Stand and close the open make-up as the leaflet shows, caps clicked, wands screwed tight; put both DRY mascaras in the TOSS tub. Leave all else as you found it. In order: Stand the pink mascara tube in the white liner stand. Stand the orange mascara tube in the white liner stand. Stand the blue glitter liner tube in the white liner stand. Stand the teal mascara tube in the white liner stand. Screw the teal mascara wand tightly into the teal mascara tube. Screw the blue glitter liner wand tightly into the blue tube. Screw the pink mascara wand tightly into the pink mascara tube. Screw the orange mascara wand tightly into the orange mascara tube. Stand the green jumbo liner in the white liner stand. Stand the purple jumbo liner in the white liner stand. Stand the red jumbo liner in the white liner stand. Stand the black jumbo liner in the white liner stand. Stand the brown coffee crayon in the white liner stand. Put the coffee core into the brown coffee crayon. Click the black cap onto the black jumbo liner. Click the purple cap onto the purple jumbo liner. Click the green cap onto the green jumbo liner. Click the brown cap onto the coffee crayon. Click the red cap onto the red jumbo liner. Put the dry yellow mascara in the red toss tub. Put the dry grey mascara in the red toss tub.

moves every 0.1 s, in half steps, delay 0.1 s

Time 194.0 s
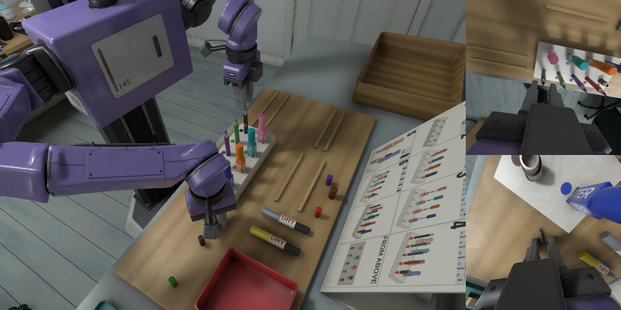C548 R477649330500600500596500529007e400566312 L496616398500600500450500414024e503519471

hold
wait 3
R500472503501500499500e490494499 L491488478500498500497
R502440507510504496500e480484498 L485474452500496500500
R505402524532514489500e456486491 L472458419500492500500
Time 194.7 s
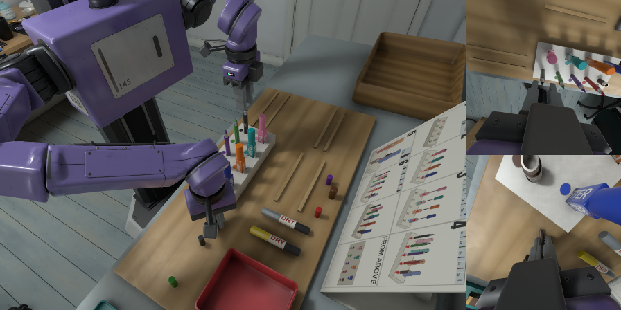C548 R478647330500600501596500529008e400565312 L496615396500600500450500413021e503519470

R508380541559526484500 L463446396500490500500
R511374558580534480500 L457440382500488500500
R514378563593538478500 L454436377499488501500e458500408
R517394566600538479500 L454436377499488501500e458506408
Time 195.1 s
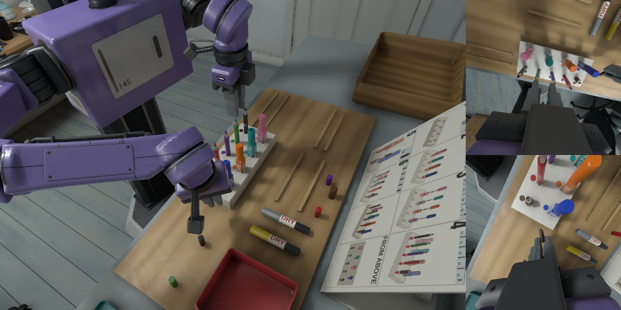C548 R479628337511594531598485512008e392564310 L490606380500600501455501411021e498518458

R516410565603536485500 L457438382499488501500e458512411
R516426562606532490500 L463448399499490501500e461512422
R513438559607526494500 L471460423500492500500e467514439
R513458556609522496500 L482474452499494499500
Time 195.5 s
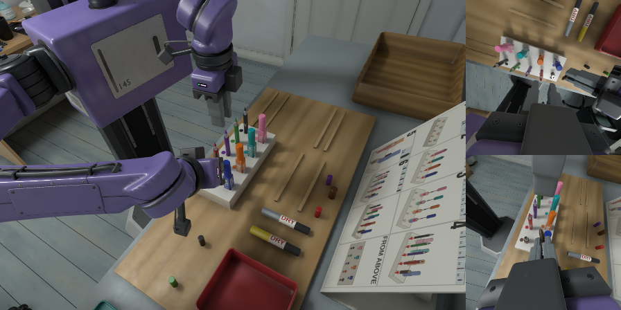C548 R481613349529557577596480479008e382573307 L483596360500600501462501408021e490520441

R511476552606516499500
R510490542593512500500
R508498532576510501500
R506502520550506500500
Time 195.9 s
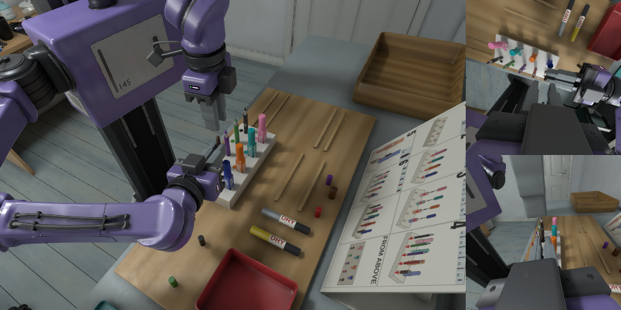C548 R482610356535515592594494465008e381583307 L482594357500600500463500407021e488520438

hold
hold
hold
hold
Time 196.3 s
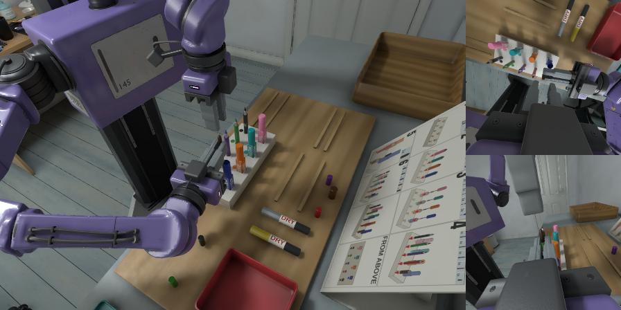C548 R483610357537500593593500463008e381590308 L482594357500600500463500407021e488520438

L501526499
L501552499499500501500
L501568499
L503566500
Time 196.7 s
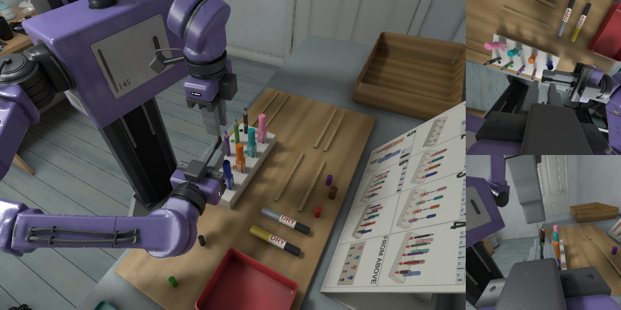C548 R483610357537500593593500463008e381590308 L482600356500600500463500407021e489521437

L501546501
hold
hold
hold
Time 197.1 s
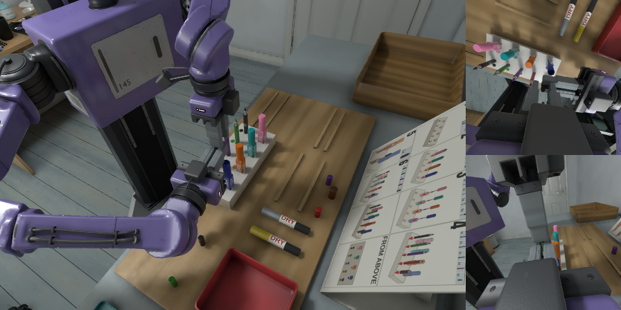C548 R483610357537500593593500463008e381590308 L483606357500600499463499407021e489523436

hold
L500500500500500500486
hold
hold
hold
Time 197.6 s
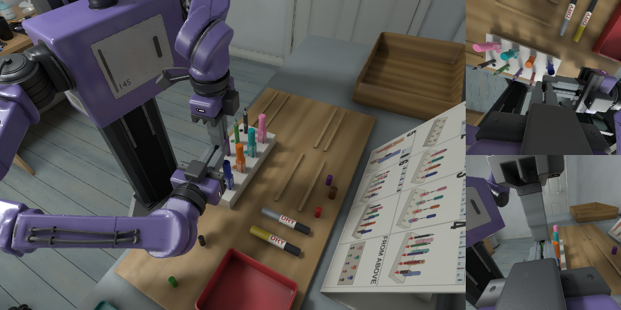C548 R483610357537500593593500463008e381590308 L483606357500600500463499407008e489523436

hold
hold
R500500500500500500513
hold
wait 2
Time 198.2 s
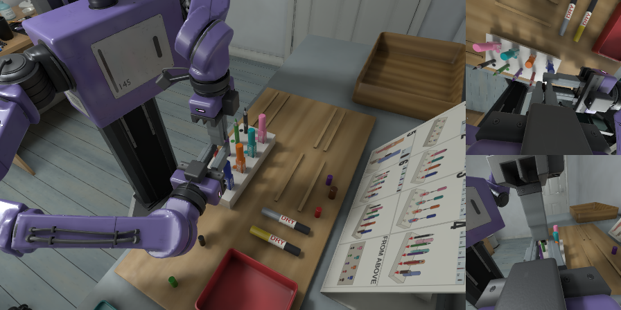C548 R483610357537500593593500463021e381590308 L483606357500600500463499407008e489523436

R494500489
R484498465
R476508441489500506500 L494510500500502500500
R473524427465502516500 L482528499500508500500
R474542426440502528500 L466554498500514500500e502516477
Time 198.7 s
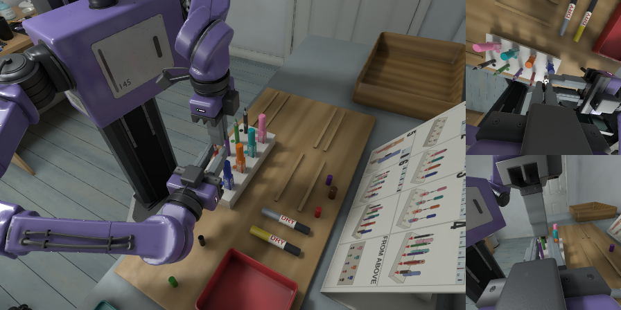C548 R481611351537503593593500463021e379587308 L482607357500600499463499407008e489523435

R476556430420502537500e487436496 L453578500501520499500e498522468
R480562434411502542500 L449584501500520500500e496524463
R480564434406504543500 L453574500500518500500e491522466
R480562431403504543500 L466552501500512500500e492516476
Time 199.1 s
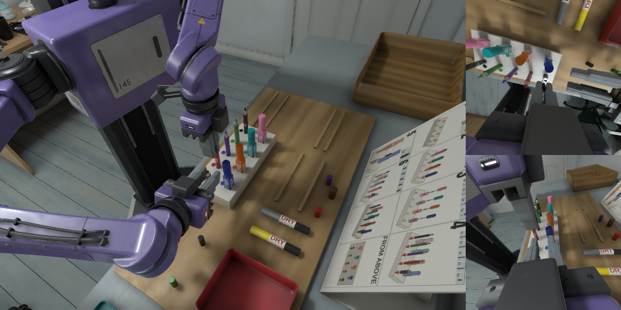C548 R477620340532549581592502462021e377577307 L475619356500600500453500412008e489526429

R477560428403504543500 L480530501500508500500
R476556427403504543500
R477552426402506542500
R477544431410504539500e553436517
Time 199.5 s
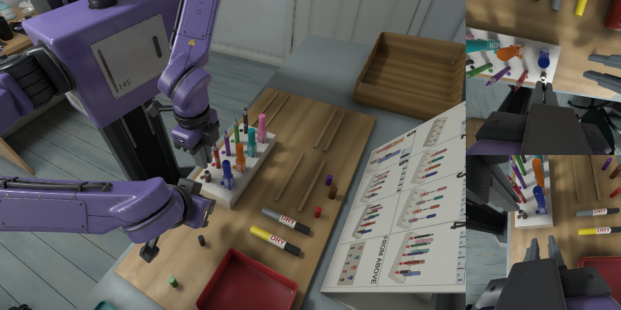C548 R473629330519585549591503458021e380568308 L472624356500600500449500414008e488528428

R482534441423504532500e553450517
R488522458445502523500
R492512476
R496506490486500506500
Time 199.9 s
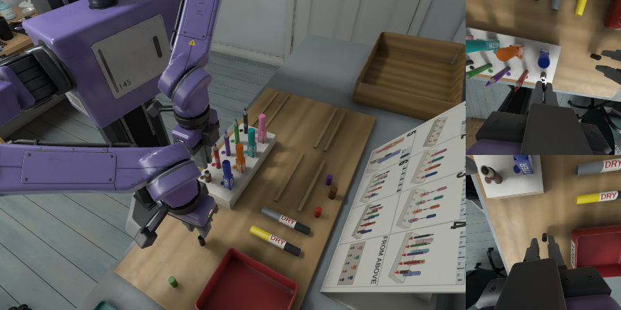C548 R470635319502600504589500455021e389558311 L472624356500600500449500414008e488528428

hold
R499500501
R500500503
L501500501500500503500
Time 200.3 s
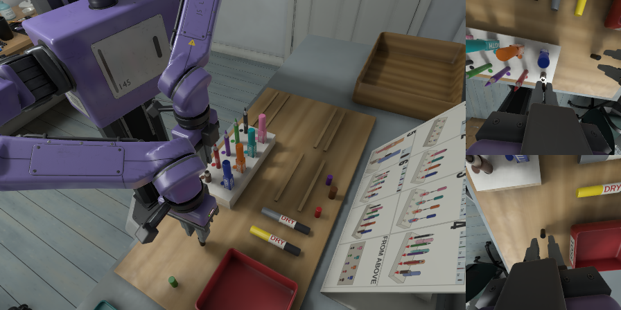C548 R470636318500600500589500455021e389558311 L472624356500600500449500414008e488528428

L500508503509500517500
L497516503519500532500
L497522503522500535500
L501524501518500531500
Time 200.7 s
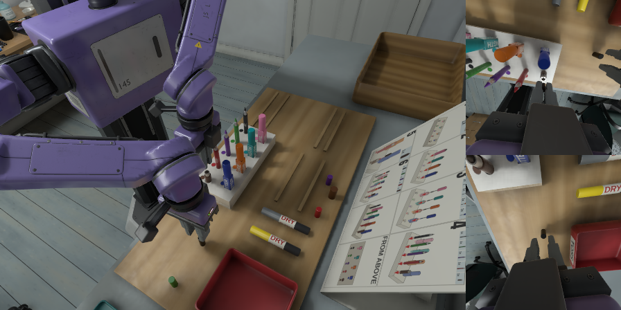C548 R470635319500600500589500455021e389558311 L471625357490599506449500414008e494533426

L503520500510500518500
L504514498
L506510497
L507510496499500499500
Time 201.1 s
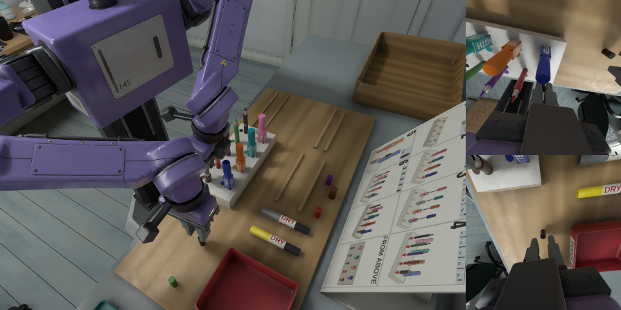C548 R470636319500600500589500455021e389558311 L472628356480597512449500414008e497538424

L504510498491500486500
L499510501485500475500
L494506503485500475500
hold
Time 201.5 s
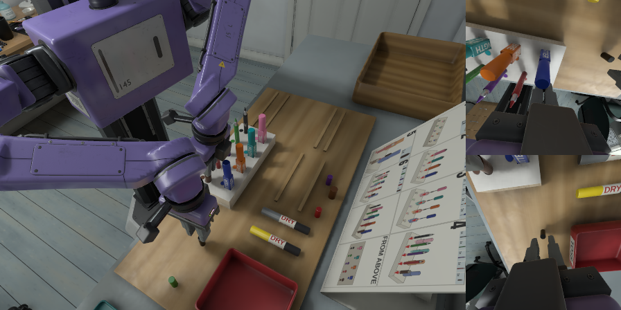C548 R470636319500600500589500455021e389558311 L473630356487599507449500414008e493534424

hold
hold
hold
hold
